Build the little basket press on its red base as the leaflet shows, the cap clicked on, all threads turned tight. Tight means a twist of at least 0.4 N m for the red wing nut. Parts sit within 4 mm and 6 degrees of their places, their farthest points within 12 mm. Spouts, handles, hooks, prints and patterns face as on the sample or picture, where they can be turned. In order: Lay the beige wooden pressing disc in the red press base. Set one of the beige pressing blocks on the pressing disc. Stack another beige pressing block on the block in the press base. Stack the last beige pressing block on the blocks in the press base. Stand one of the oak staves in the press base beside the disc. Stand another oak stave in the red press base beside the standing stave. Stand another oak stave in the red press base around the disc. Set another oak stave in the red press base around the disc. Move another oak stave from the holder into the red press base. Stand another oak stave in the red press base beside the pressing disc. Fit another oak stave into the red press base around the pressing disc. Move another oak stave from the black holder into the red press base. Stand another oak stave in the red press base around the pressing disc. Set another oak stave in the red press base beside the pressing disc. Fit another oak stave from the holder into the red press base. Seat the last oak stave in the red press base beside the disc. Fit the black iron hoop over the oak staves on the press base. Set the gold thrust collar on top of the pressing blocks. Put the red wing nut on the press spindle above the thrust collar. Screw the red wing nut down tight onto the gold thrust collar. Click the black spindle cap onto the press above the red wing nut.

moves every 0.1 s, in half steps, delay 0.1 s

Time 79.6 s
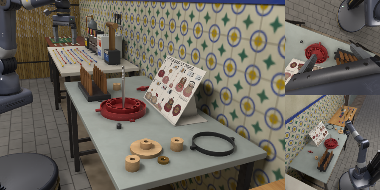C519 R407548590499600500413499550110e329500621

hold
R499500501 B500497497
B502490491
B503481482
B505471473
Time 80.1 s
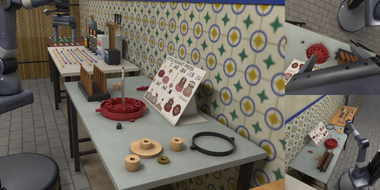C519 R410548585499600500415500552110e333500619

B506461465
B507453457
B507447451
R501500499 B507442446
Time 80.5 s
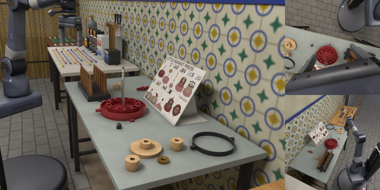C519 R423548564499600500422499563110e351500607

B508438442
B508434438
B508433437
B508433438
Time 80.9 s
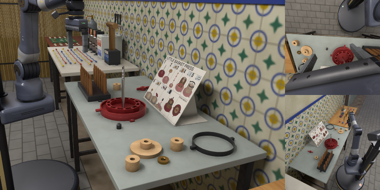C519 R437549529499600500435499576110e374500585

B508435440
B508437441
B507443447
B507448451
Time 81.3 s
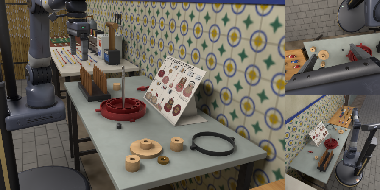C519 R444549494499600500449499586110e392500560

B506455457
B505463466
B504472474
B503482483
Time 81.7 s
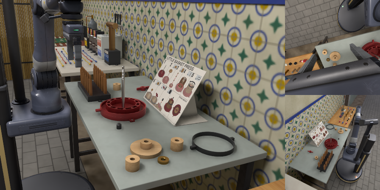C519 R446549472499600501459499591110e401500543

B502491491
hold
hold
hold
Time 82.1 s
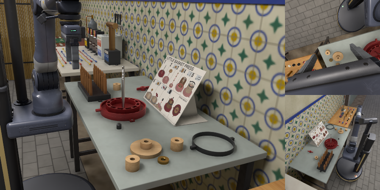C519 R445548469499600500460499592110e402500541

hold
R501502501498496504465
R503506503496490507500
R515520507494482511500
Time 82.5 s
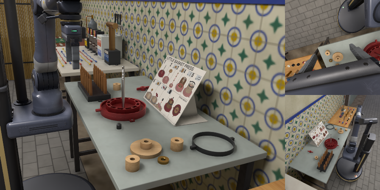C519 R446549469496600499457499590098e402500541

R531538512491478517500
R548558518488474520500
R557570523487474518500
R563574523488474517500
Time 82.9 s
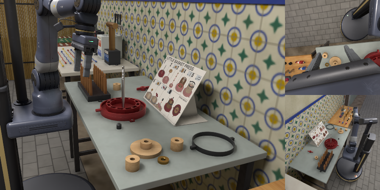C519 R455561473484598489441499581075e408500542

R563572523487474515500
R564574524484474515500
R564572524484472515500
R566572523484472515500
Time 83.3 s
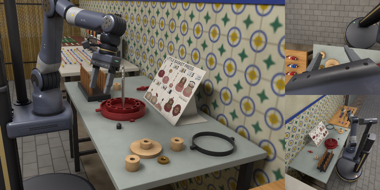C519 R469577478476594475426499567075e417503542

R567572521483472514500
R565572521481472512500
R565572521481474509500
R566572520481474509500
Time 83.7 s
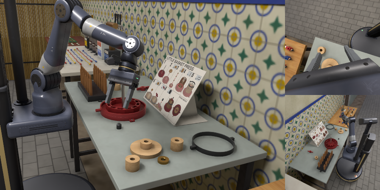C519 R484593483474586457414499550075e430508543

R567572521481472509500
R569572523480472508500
R570570524479474507500
R570568522479474507500
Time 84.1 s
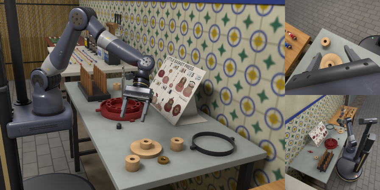C519 R499609487479577439405499532075e444517546

R563568520480472505500
R546560514482474504500
R530550508483480502500
R514534503489486500500
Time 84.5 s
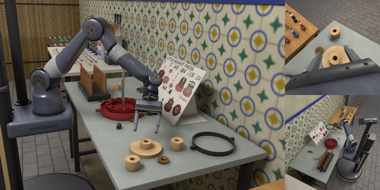C519 R510623491488566426401499514075e455527549

R504520502494490500500
R500508500497496500500
hold
hold
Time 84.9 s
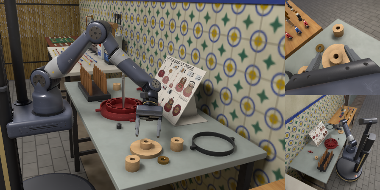C519 R511626491492564424400499510075e457529549

hold
hold
R497498500
R496496498
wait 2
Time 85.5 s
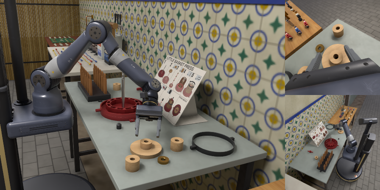C519 R511625491492564424400499510075e456528549

hold
R496510501
R493524501
R496538501
R497544500499500499485
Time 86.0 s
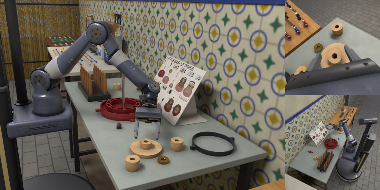C519 R510631491492564424401499510075e458531549

R497536500
R499522501
R500510500
hold
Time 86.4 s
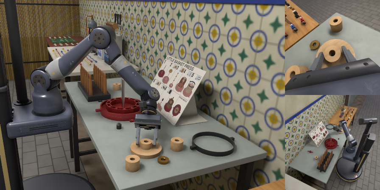C519 R510636491492564423400499510060e461534548

hold
R497498500500500500481
hold
hold
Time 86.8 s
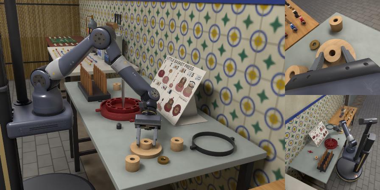C519 R510636491492564423400499510048e461534548

hold
R499496501
R499486501500500500492
R499470501500496500500
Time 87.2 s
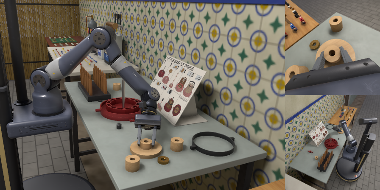C519 R510636491492564423400499510047e460534548

R497452511500486500500
R495440527500476500500
R489430549500470500500
R484426568500468500500
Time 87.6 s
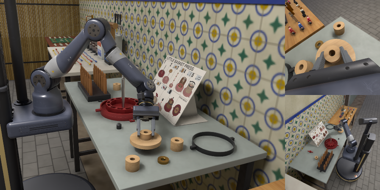C519 R509623497505564423400499493047e451522552

R480430577500470500500
R478436582500470500500
R477438583500470500500
R475436584500472500500
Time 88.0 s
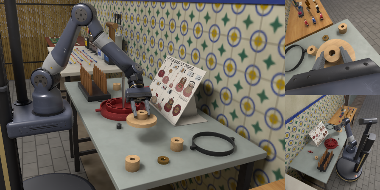C519 R505609514522564426405499470047e434508561

R477436586500470500500
R478436584500470500500
R480434583500470500500
R478432584501470501500
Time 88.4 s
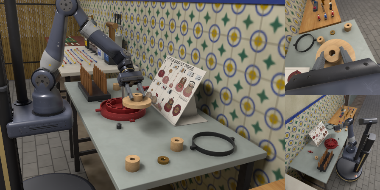C519 R500595533539564433414499449047e415500566

R480432583501470501500
R480430583500470500500
R480432583500470500500
R479434586500468500500
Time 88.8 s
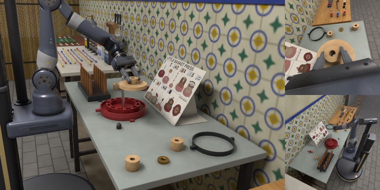C519 R495580551552564444428499431047e396496566

R477438589500468500500
R475444593500468500500
R474456597503468500500
R471466600501468501500
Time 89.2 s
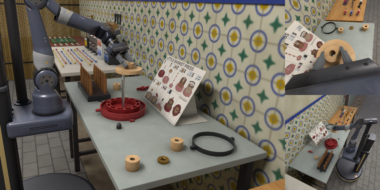C519 R490568572564564458446499416047e383496561

R469480601500466500500
R472492595500464500500
R478504573501466501500
R486512549501472501500
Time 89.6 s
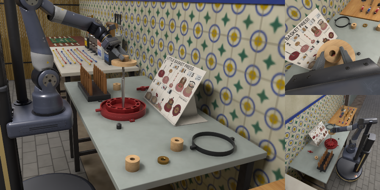C519 R483566591573564476470499405047e379496557

R494514525500480500500
R498510510500488500500
R500504503
hold
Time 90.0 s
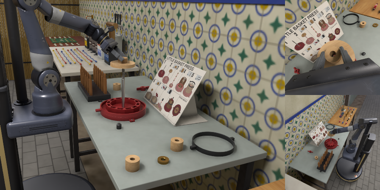C519 R482569595575564484480499402047e378496556

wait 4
R501500499
R504500499
hold
hold
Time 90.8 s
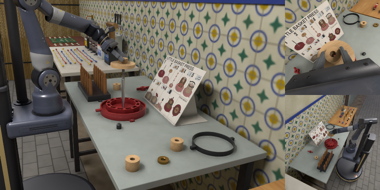C519 R483569595575564483479499402047e378496556

R499498499
hold
R503504500500500497500
R506510500
R503522500
R500536500
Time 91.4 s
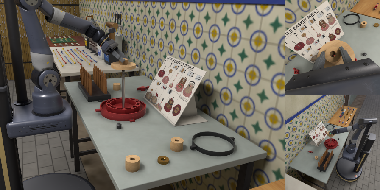C519 R483572595575564483479499402047e380496557

R500556500
R501574499
R501584499
R500590497
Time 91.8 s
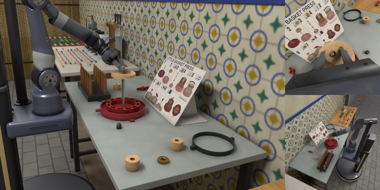C519 R483587595576563484479499402047e388496564

R500592497
R501592499
R501592499
R501590499
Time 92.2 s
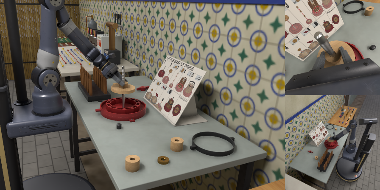C519 R483607595576563484480499402047e404498577

R500586497
R500578497
R500558497
R501542499
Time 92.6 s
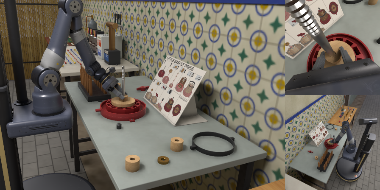C519 R483624595576564484480499402047e420505590

R500526497
R500516497
R501508499
hold
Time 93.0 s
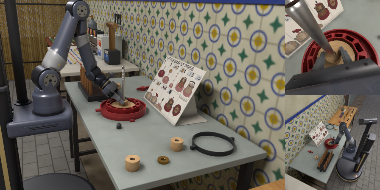C519 R483629595576563484480499402047e424509593

hold
hold
R500500497501500501520
hold
hold
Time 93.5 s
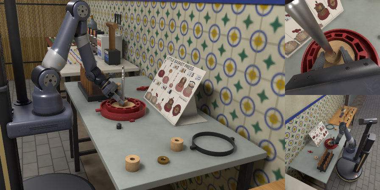C519 R483629595576563484480499402059e425509593

R501498499500500500500
hold
hold
R493492501
R482482504
